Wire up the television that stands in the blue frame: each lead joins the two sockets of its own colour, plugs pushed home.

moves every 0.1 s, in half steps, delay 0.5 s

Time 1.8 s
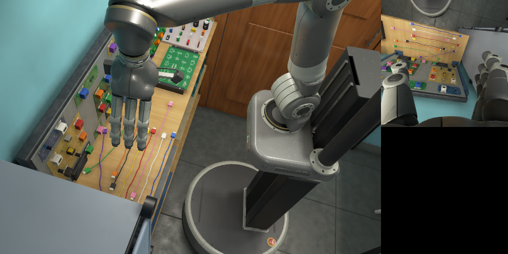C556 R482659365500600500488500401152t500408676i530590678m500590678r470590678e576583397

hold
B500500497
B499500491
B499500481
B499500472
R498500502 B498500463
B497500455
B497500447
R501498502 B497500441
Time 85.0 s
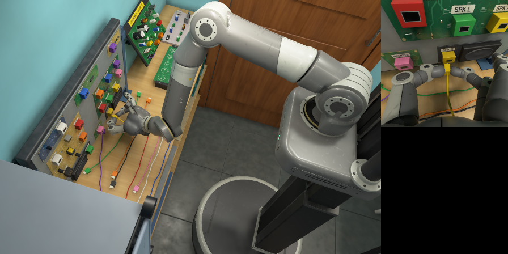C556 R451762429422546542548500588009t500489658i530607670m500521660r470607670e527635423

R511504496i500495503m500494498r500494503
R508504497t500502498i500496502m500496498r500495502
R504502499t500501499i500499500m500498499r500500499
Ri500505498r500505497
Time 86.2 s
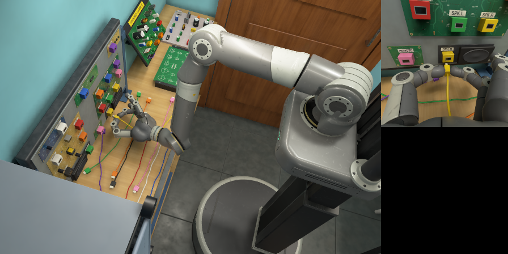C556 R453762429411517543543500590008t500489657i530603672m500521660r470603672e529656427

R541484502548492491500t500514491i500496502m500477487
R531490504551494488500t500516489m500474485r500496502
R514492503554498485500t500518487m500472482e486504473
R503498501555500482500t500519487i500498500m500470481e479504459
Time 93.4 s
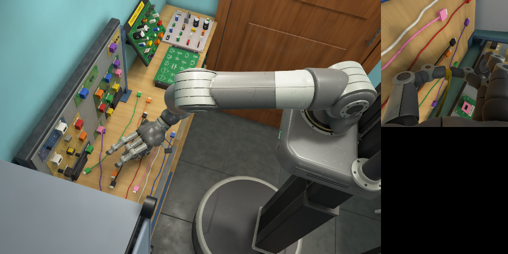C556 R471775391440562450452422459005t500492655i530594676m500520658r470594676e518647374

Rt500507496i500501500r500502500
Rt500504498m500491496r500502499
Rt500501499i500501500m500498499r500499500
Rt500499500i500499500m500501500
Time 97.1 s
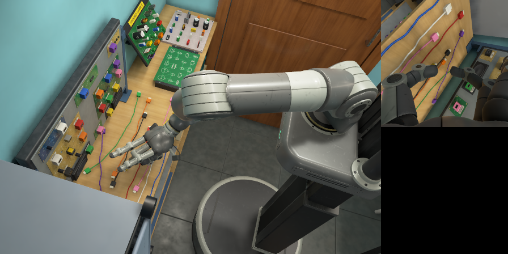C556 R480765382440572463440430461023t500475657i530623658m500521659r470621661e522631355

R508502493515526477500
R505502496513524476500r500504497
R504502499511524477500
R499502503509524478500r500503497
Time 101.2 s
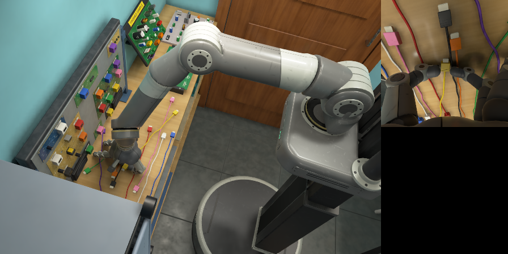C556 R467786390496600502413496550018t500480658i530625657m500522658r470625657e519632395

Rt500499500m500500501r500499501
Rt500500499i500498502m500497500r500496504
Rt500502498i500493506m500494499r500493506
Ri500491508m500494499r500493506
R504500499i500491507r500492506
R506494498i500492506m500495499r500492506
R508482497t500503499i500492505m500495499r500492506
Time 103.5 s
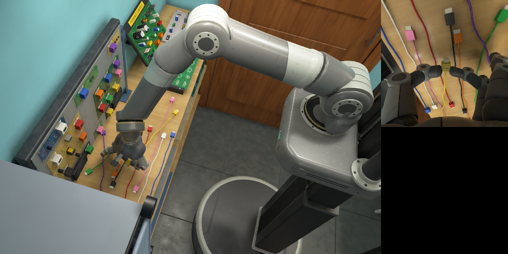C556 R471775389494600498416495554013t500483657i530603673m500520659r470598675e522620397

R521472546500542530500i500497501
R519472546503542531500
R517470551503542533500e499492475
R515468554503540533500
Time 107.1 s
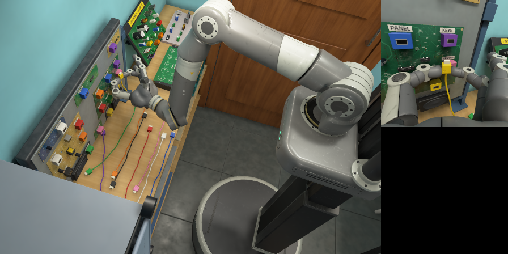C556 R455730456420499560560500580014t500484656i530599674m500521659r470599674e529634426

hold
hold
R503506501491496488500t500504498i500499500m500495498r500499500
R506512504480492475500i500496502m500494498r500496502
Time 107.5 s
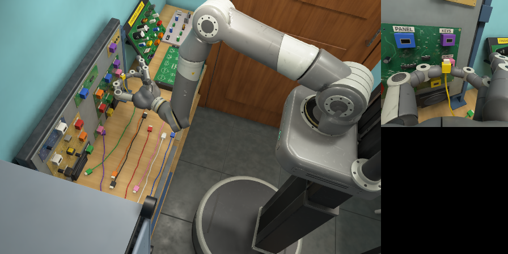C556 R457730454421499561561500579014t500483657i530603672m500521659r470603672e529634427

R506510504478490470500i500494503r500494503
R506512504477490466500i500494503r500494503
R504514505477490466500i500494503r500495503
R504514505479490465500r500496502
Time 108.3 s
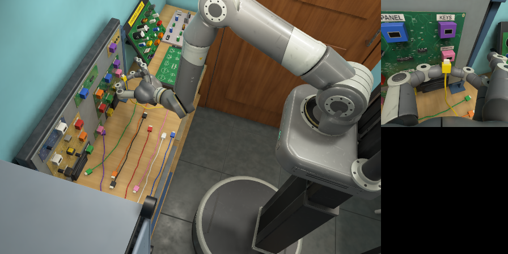C556 R458733455419525554555500583014t500484657i530599674m500521659r470599674e531619425

R499510504491494480500
R493508505
R482502504
R476496504
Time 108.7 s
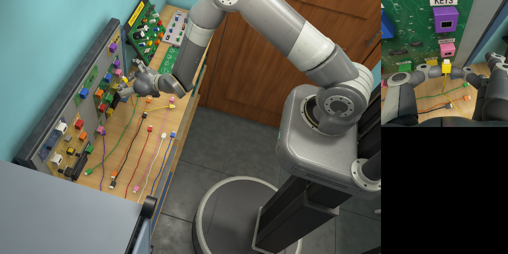C556 R460738456427556540548500588013t500484657i530596676m500521659r470595676e536605424

R484492504
R489488504
R498492501e499490492
R508492497500500500500e502488495
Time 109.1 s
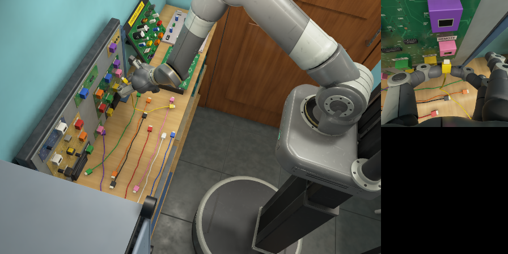C556 R459740456433566534545500589013t500484657i530596676m500521659r470595676e538601424

R511488496500498500500e508486499
R511486496e509486501
R509486497500498500500e509486501
R506486498e510486503
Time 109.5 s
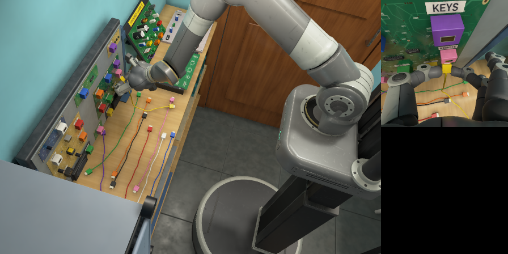C556 R457738457433567533544500590013t500484656i530596676m500521660r470595676e538601423

R504486501500498500500e510488503
R503488501501498502500e508490504
R503492501505498513500e503508514
R501496502511496526500e497530527
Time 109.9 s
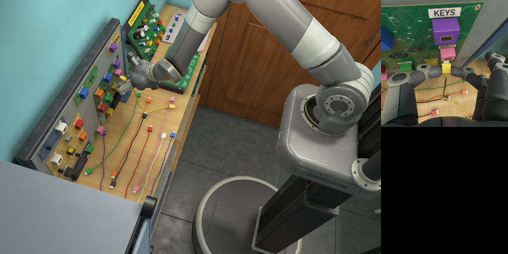C556 R459736456433567533543500590013t500484656i530596676m500521660r470595676e540598423

R501500502514496531500
R500500500514498533500
R500500500514498533500
R501500502514498533500
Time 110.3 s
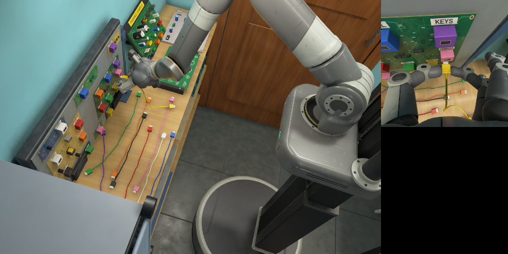C556 R459732456431565532542500591013t500484656i530596676m500521660r470595676e541595423

R499500503513498536500
R501502502512498534500
R506504498508498521500
R509504497e498524507
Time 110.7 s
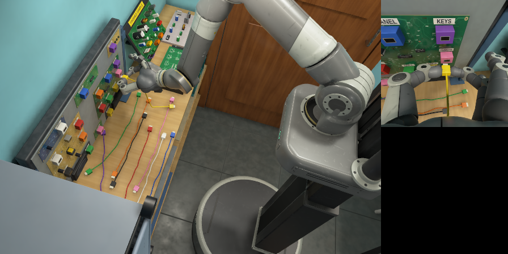C556 R459732456418544536540500592013t500484656i530596676m500521660r470595676e540604430

R508502497
hold
hold
hold
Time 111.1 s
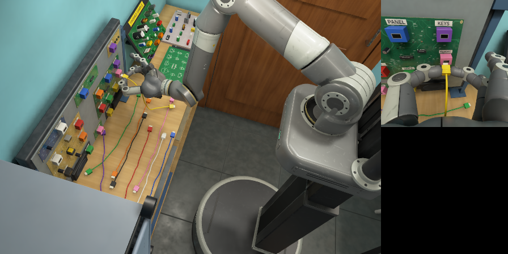C556 R460732457410521538539500592013t500484656i530596676m500521660r470595676e540619439

R502500499
R504500499t500505498i500502499m500490495r500502499
R513502495500502500500t500512494i500505497m500480489r500506497
R526506489500504500500t500518489i500504498m500470480r500505498
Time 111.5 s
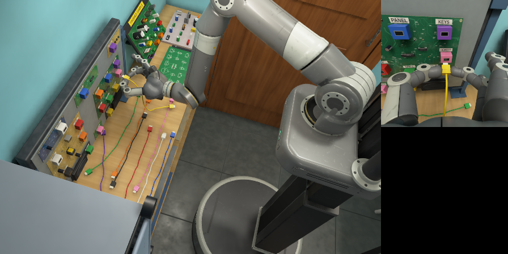C556 R461732456409519537538500592013t500484656i530596676m500521660r470595676e540622440

R538514475497508499500t500519488i500501500m500469480r500501499
R542526463496512499500t500519488i500497501r500497501
R536540453494516500500i500496502r500496502
R527550445493518498500
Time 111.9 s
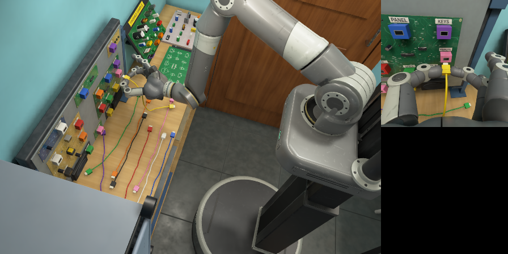C556 R461732456409519538538500592013t500484656i530596676m500520659r470596676e540622440

R510558441495512498500i500498501r500498501e481568490
R495560440e474574475
R478556444503492501500
R462550454505482502500
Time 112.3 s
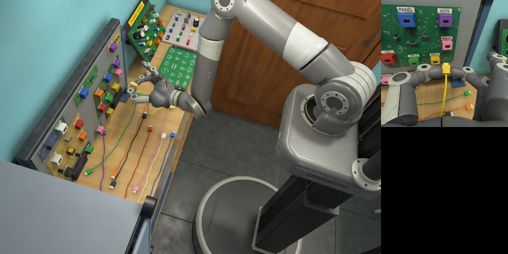C556 R470737450413521544545502589011t500485656i530597675m500520659r470597675e541625443

R450540469507476502500
R443528483507474502500
R449516493504482501500
R462506501502490499500
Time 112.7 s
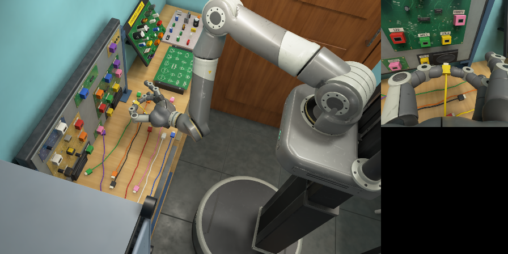C556 R472748438416523549552505586011t500485656i530595676m500520659r470595676e537640441

R478500504
hold
hold
hold
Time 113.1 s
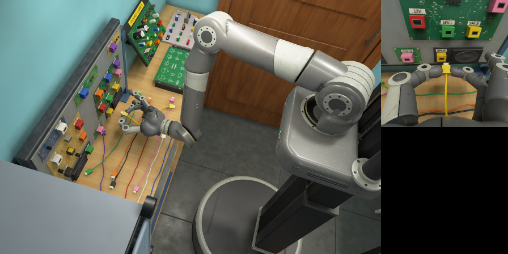C556 R461757431409519536537501593011t500485656i530595676m500520659r470595676e532649433

R511500496t500517489i500499501m500473484r500499501
R521500494t500514492i500497501m500478488r500497501
R516500496t500510494m500483492
Rt500508496i500498500m500487495r500498500
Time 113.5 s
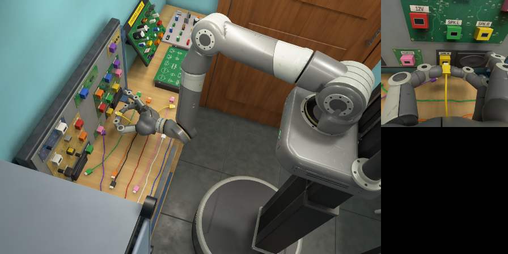C556 R455758431407519532533500594011t500485656i530595676m500520659r470595676e531649431

R499500498t500507496i500501500m500489495r500501500
Rt500506497m500490496
Rt500505497i500502500m500491496
R501510496499512496500m500492497r500501500e494506489
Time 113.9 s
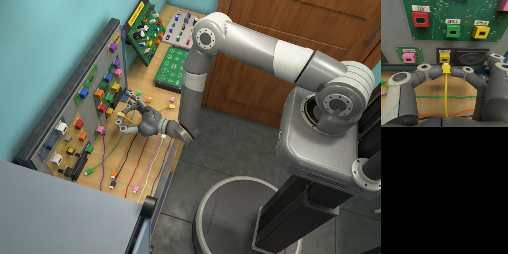C556 R458758430407519533533500594011t500485656i530593677m500520659r470593677e531649432

R499522492495526491500t500504498e492516484
R500526489495530491500e491520482
R497522492497528491500m500492497e491520480
R483518500498518494500m500493497
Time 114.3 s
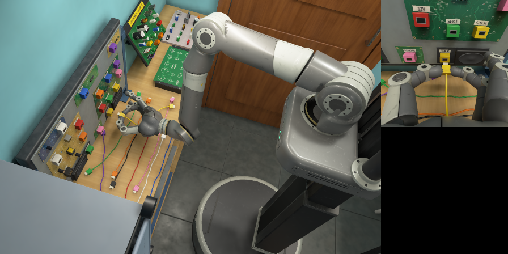C556 R458758430407519532533500594012t500485657i530593677m500520660r470593677e531649432

R466508506
R467502508
R473496508499500498500
R485492505
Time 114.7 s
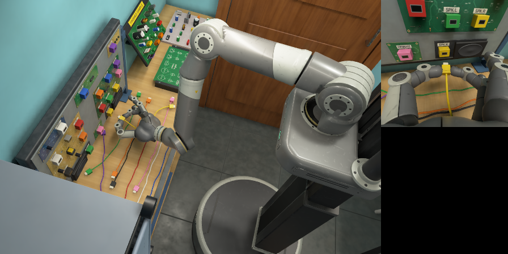C556 R458763428416525548549500587013t500484657i530594677m500521660r470594677e530652429

R494490502
R501490502500496500500
R503490501500490500500
R505492502500488500500
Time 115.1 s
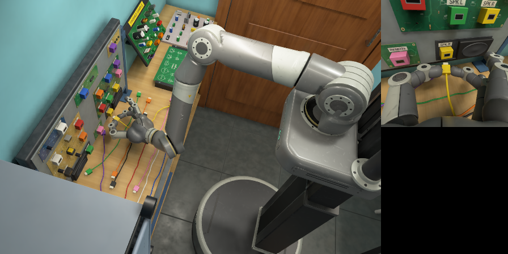C556 R452764430419526552554500584013t500484657i530594677m500521660r470594677e529655426

R503494503501490502500
R501496504503490509500
R501496504507490514500
R508502499505494509500
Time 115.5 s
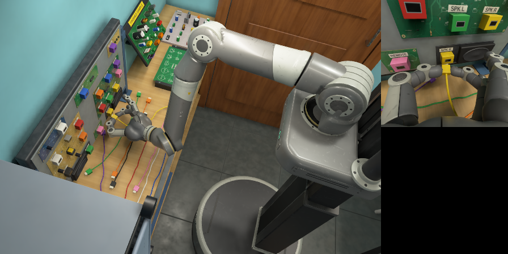C556 R451762430418527550552500585013t500484657i530594677m500521660r470594677e528652426

R512504498501498504500
R509502497
hold
hold
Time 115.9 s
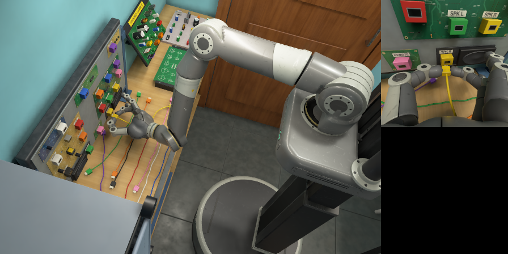C556 R451761431414524544546500589013t500484657i530594677m500521660r470594677e529651428

hold
R504496501500496500500t500506497i500503498m500490495r500503498
R509490501500490500500t500512493i500506497m500479489r500506497
R510484503500486500500t500519488m500469480
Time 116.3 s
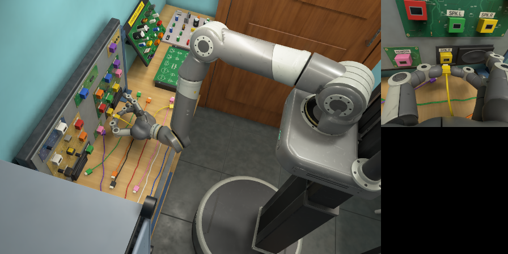C556 R453761430411519542543500590013t500484657i530594677m500521660r470594677e530655429

R507482506500484500500t500520487i500501499m500468479r500501499
R503490503500490500500i500498501r500497501
R501496502500496500500i500497502
Ri500497501r500497501
hold
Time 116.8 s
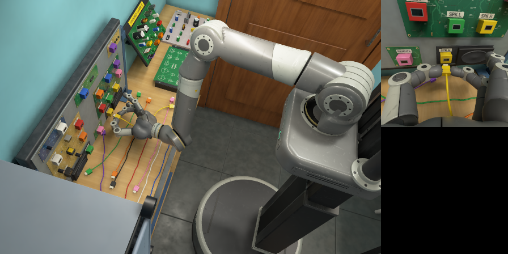C556 R453761430410519540541500591013t500485657i530595676m500520660r470595676e531653430

hold
R494500500497500492500
R490500502495500485500
R490500502496500489500
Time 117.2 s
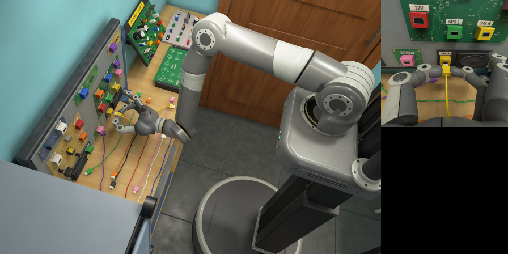C556 R454758431407519532533500595011t500485657i530597675m500520659r470597675e531649431

R492500503498500494500
R494498502
hold
hold
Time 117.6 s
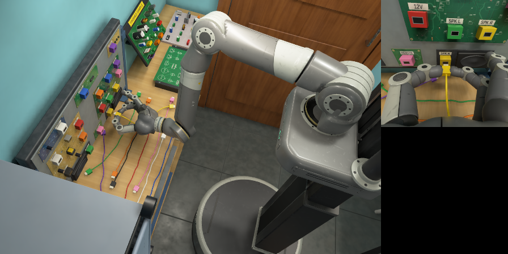C556 R454758431408523531532500595011t500485657i530595676m500520659r470595676e531648431

R498500501
hold
R502502499501504504500
R504502499502508506500
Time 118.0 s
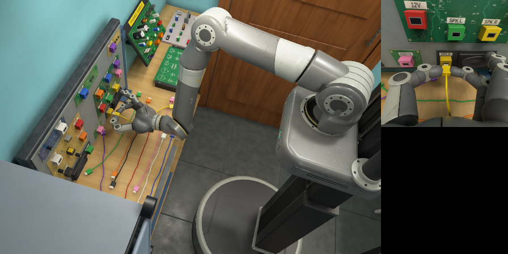C556 R452758431409527531533501594011t500485657i530595675m500520659r470595676e530644429

R499502498501504504500
R496500499
R494500500
R491500503
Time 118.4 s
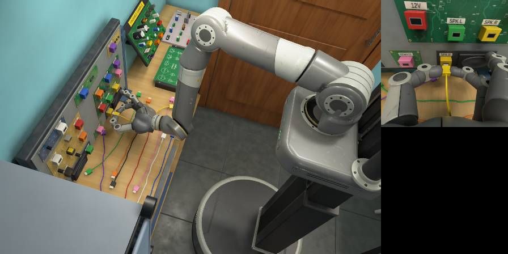C556 R452758431409527532533501594011t500485657i530595675m500520659r470595676e530644429

R489500504
R487500505
R483500506e494502489
R481500505
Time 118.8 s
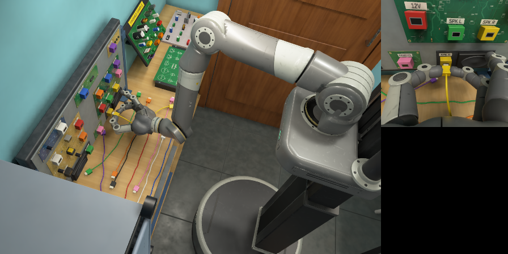C556 R452758431409524535536501593011t500485657i530595675m500520659r470595676e530647429

R479500506
R475500507
R473500508
R471500508
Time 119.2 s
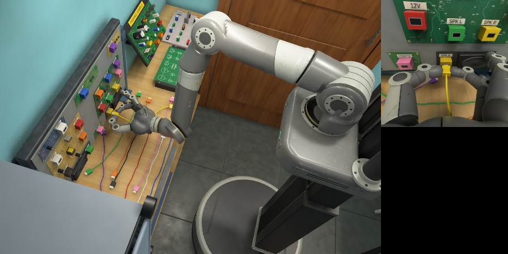C556 R451758431409524535536501593011t500485657i530595675m500520659r470595676e530647429

R469500509
R466500512
R464500513
R461500514
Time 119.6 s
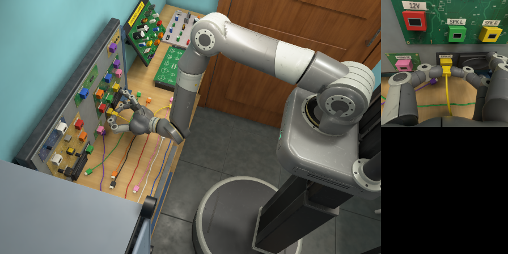C556 R450759432410524536537500593011t500485656i530597675m500520659r470595676e529647428

hold
R464500513
R480500509
R495500504
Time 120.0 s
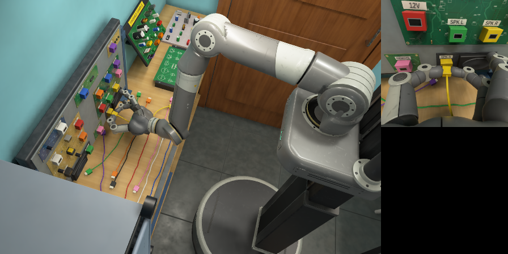C556 R450759432410524537539500592012t500486656i530598674m500521658r470595676e529647427

R497500503498494501500
hold
hold
R491500503500500500500
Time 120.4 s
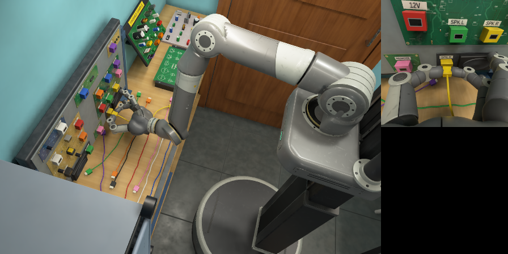C556 R450759432411524538539500592012t500486655i530599674m500521658r470595676e529648427

R486500503502504499500
R482500504501502497500
R481500505
R477500506500500500500
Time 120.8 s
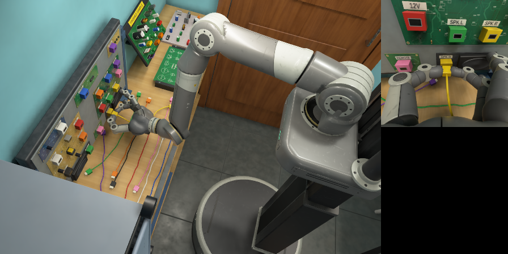C556 R450758432410524537538500592011t500486656i530598674m500520659r470595676e529647428

R473500508
R469500509
R467500510
R464500511
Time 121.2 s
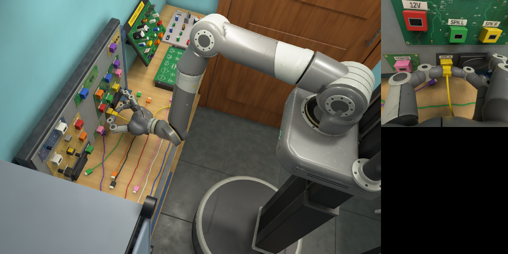C556 R450758432411524539540498592012t500486656i530597675m500521658r470595676e529647427

R462500512
R462500514501498502500
R466500512
R482500509t500518491i500496502
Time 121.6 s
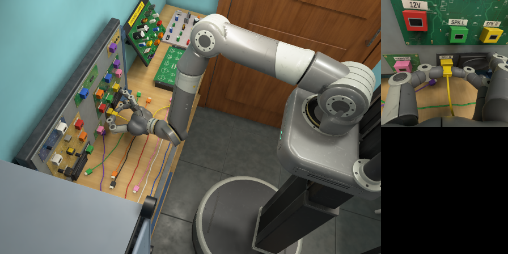C556 R450759432412525540541498591012t500486655i530598674m500522658r470595676e529647427

R497500503e500494500
R499500503
hold
hold
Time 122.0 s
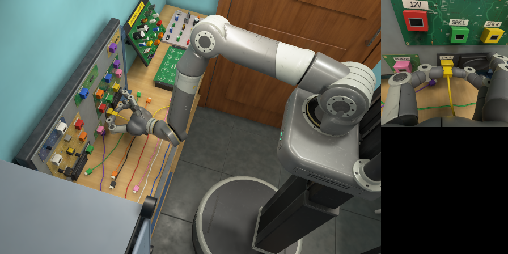C556 R449759432412524540541498591012t500487654i530599674m500522657r470595676e528648426

R498500501
hold
Rt500519487
hold
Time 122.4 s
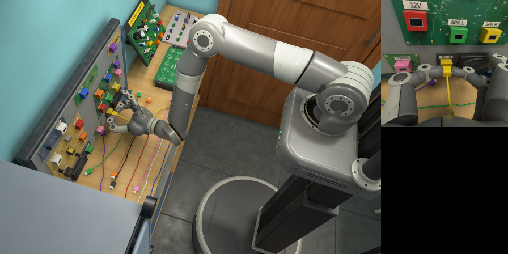C556 R450758432411524539540498592012t500486656i530597675m500521658r470595676e528647427

R500500500500500500500
hold
hold
hold
Rm500469481
